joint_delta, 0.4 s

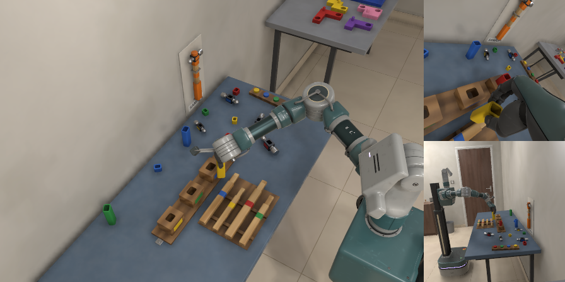R joints 97 34 -110 93 -120 88 -63, 614 -169 163, 2 1 -100, 60 -80 0, 19, tips 15 30 124, 23 64 126, 6 64 126, -10 43 56, -22 42 51. Torso joints 617. Base. Camera 90 587 1304, 40 -54 -74, -83 -55 -4

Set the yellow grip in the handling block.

R496424516474475392349485t501520494i499490497m499490496r500500500l501499500 B500500500
